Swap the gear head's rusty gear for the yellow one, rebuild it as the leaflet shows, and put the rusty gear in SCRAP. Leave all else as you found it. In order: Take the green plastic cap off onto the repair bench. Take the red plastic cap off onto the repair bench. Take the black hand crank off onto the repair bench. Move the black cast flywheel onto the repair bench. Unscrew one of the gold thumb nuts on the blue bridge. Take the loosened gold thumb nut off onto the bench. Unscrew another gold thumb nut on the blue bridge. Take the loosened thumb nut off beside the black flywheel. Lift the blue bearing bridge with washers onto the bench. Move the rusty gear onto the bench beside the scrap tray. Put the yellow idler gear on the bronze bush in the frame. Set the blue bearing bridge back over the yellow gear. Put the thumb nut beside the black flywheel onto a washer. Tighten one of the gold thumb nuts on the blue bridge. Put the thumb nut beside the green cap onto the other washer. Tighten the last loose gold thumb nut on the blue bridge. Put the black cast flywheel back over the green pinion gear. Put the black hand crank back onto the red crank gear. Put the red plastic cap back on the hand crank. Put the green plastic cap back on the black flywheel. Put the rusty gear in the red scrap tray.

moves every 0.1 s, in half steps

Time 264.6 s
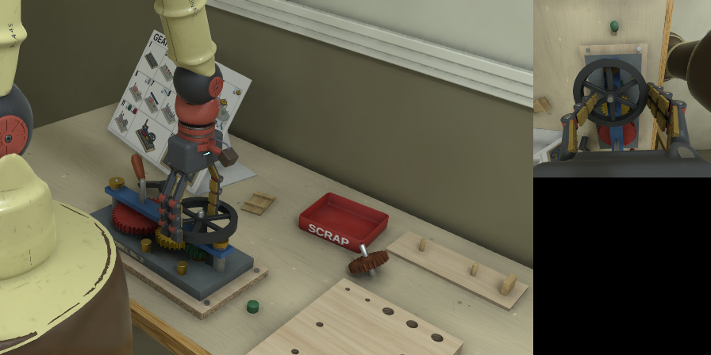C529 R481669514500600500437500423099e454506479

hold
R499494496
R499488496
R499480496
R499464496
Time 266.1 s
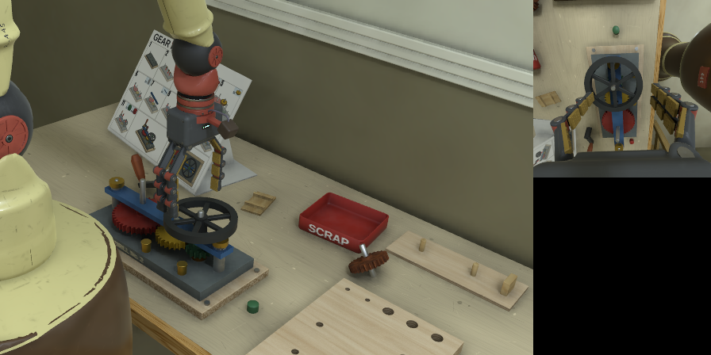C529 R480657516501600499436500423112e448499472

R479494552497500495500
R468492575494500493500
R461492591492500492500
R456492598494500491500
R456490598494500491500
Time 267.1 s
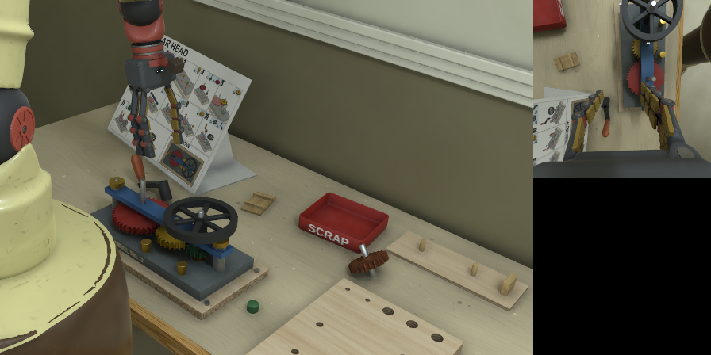C529 R459654566518597485436500423072e434511502

R460504595494500491465
R460514595494500491500
R462532588494500491500
R465548582494498491500
R473564563496498491500
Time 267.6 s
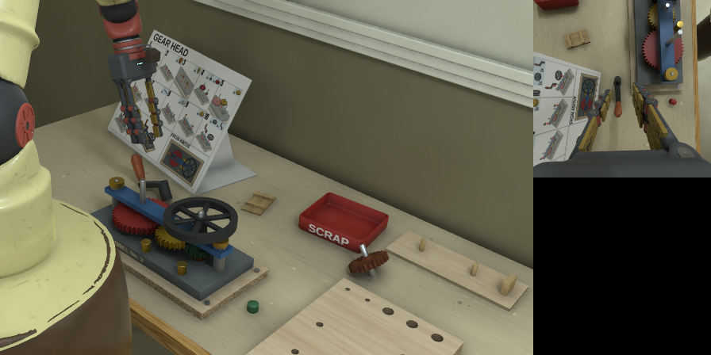C529 R449661590525594478436499423042e426530523

R479572546496500493500
R489568523497500495500
R498556509499500494500
R502540500
R502522498502498498500
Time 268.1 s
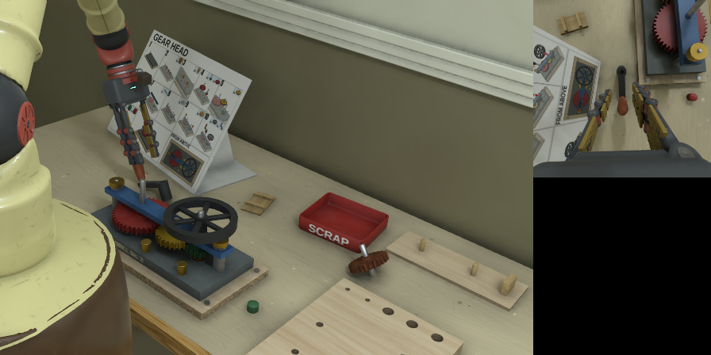C529 R446678597531592474435500424042e422548533

R501508496
R499500496
hold
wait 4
R501494496
hold
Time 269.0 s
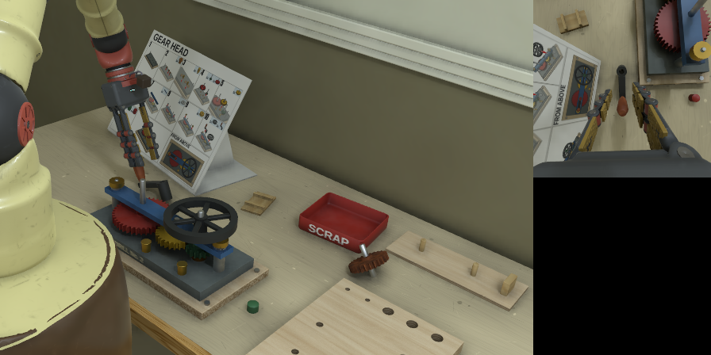C529 R446679597531591475436501423042e422549533

R501496496
hold
hold
R503506495
R508516490
R513534485
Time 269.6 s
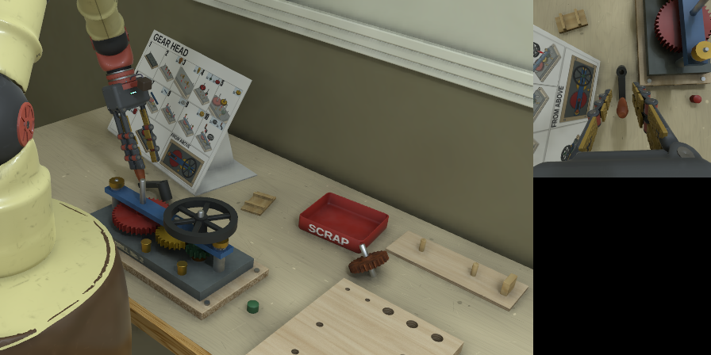C529 R446681596531591475436501423042e422550533

R517544484
R517544484500502500500
R513534487
R510522490
R506512490
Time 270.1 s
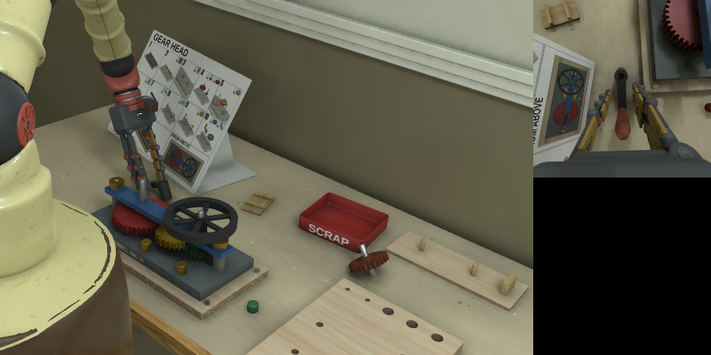C529 R450692594531591474435500424042e425557535

hold
hold
R500496498
hold
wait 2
R502496498500500502467
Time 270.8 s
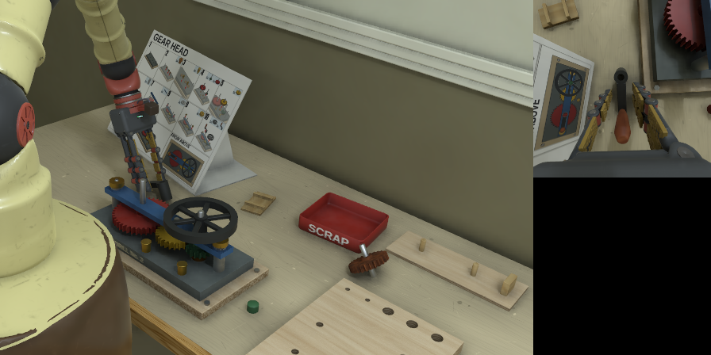C529 R450693593531591474435501424042e425557535

hold
hold
hold
hold
hold
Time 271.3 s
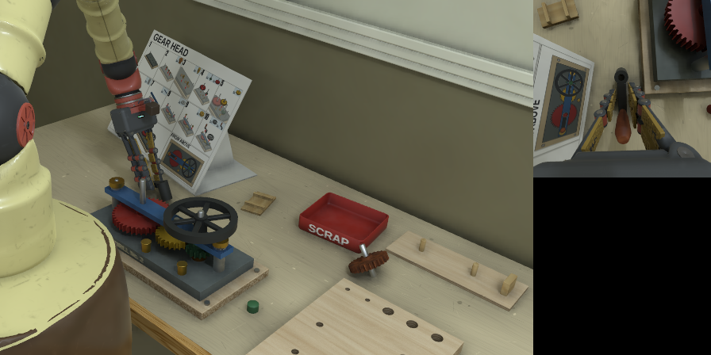C529 R450693593530592474435500424020e425557535

hold
hold
hold
hold
R499488496
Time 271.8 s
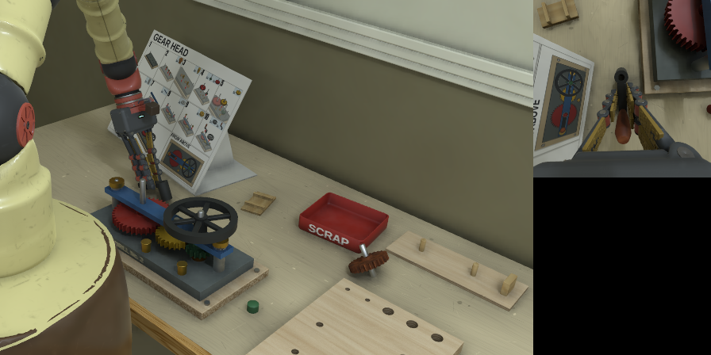C529 R450693593530592474435500424017e425557535

R499476496502500502500
R500452492505500505500
R500424480508500508500
R496406464511500512500
R494404446509500514500
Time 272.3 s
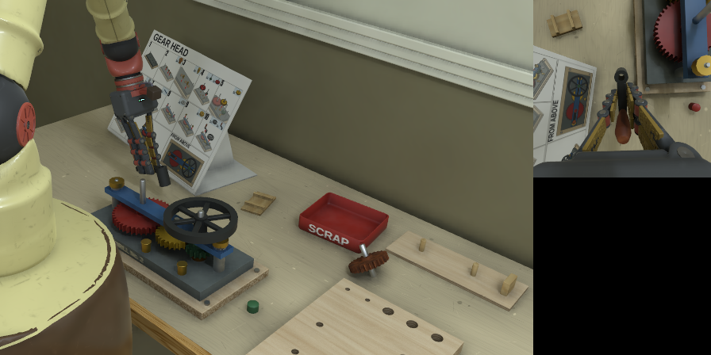C529 R450682591527594479436501423017e426540527

R495412431510500516500
R493420424510502516500
R494426419510502516500
R493430415509500514500
R492434418509500514500
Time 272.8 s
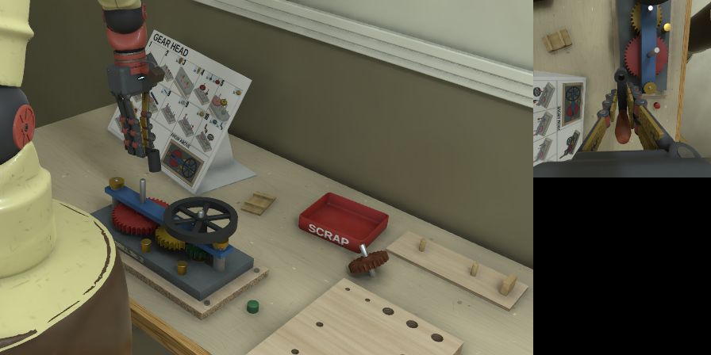C529 R448659569512599492436501423017e430513505

R493440424509500512500
R495450433507500511500
R495462442505500511500
R496480454504500509500
R499502467503502505500
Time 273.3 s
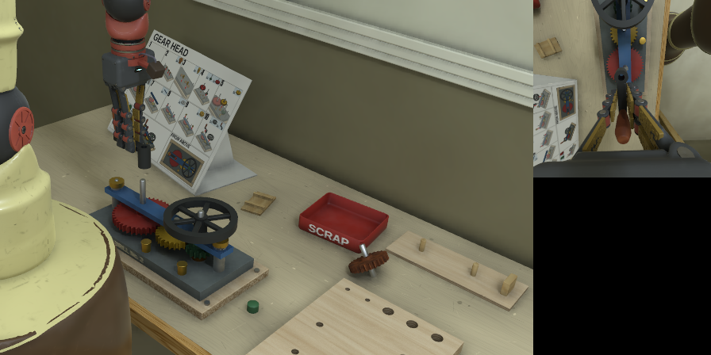C529 R446648552502600499436501423017e431500486

R498514482501502504500
R498514492
R501506496
hold
hold
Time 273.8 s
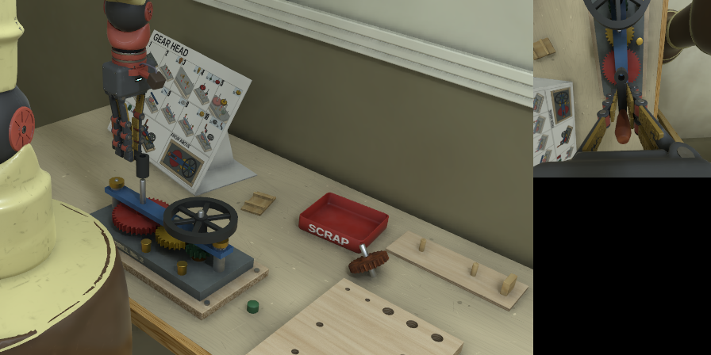C529 R446652550500600499435500424017e432501487

hold
hold
R500498498
R500500498
R502502498
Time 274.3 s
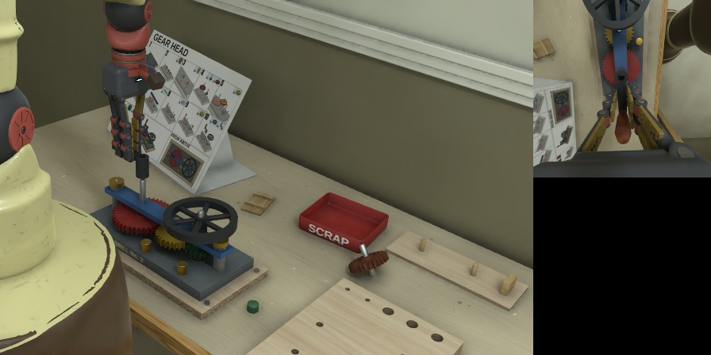C529 R446652550500600499435500424017e432501487

R501504496
R501506496
R501508496
R500508498
R500508498
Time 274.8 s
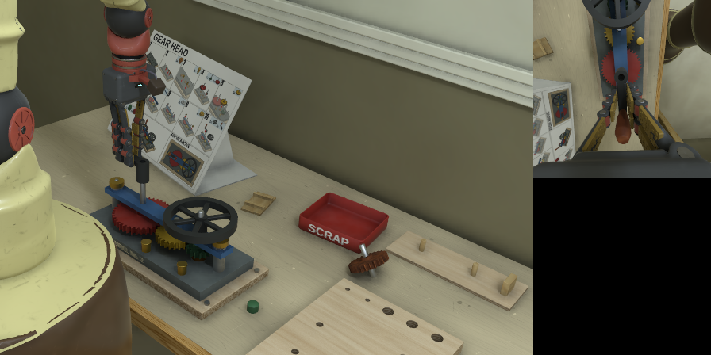C529 R446655550500600499435500424017e432503489

R501506496
R501506496
R501506496
R500508498
R500508498
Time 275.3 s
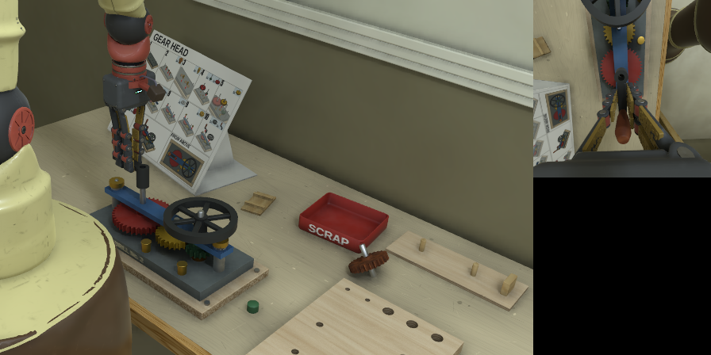C529 R446658550500600500435500424017e433504490

R501508496
R501506496
R501506496
R500506498
R500508498
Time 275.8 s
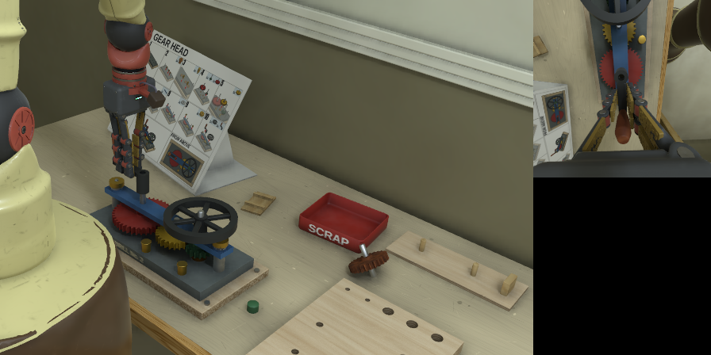C529 R446661550500600500435500424017e433506492

R502508498
R501506496
R501506496
R499506496
R500508498
